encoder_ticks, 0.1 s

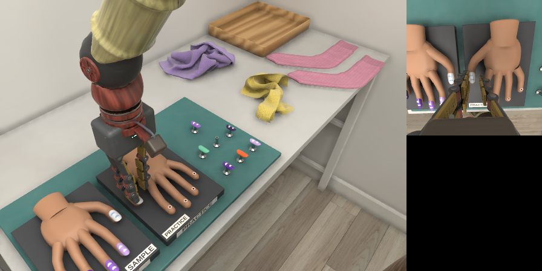R joints 15 26 31 88 1 35 8, 603 -146 85, 1 0 -100, -39 -92 0, 21. Torso joints 258. Camera 358 181 586, 23 -69 -68, -94 -33 2
2215,2346,2396,3045,2055,2446,2135,21,258

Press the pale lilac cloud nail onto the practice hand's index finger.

2253,2315,2396,3069,2052,2455,2098,25,258
